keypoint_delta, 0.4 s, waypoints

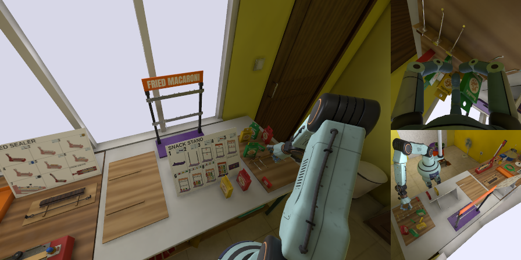R 491 697 574, 7 86 51, -93 24 -28, 15, tips 0 -15 132, 13 8 133, -14 8 133. Base. Camera 1578, 0 66 75, 100 0 0

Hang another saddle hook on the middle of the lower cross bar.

R477520477457522474449506465i499500500m500500500 B500500500
